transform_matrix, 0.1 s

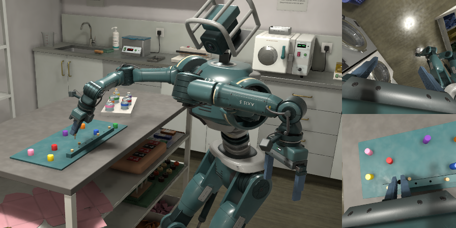R 565 -257 94, 34 -30 -89, -66 -75 0, 10. L 164 571 203, 0 0 -100, 0 -100 0, 110. Base. Camera 817 1320 706, -38 -87 -32, -92 39 4
right matrix: 0.669 -0.664 0.335 0.565 -0.591 -0.748 -0.302 -0.257 0.451 0.004 -0.892 0.094; gripper: 0.010
left matrix: 1.000 0.000 0.000 0.164 0.000 -1.000 0.000 0.571 0.000 0.000 -1.000 0.203; gripper: 0.110
base: 0.000 0.000 0.000

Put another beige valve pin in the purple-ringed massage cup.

right matrix: 0.654 -0.684 0.323 0.547 -0.610 -0.729 -0.311 -0.282 0.448 0.006 -0.894 0.126; gripper: 0.000
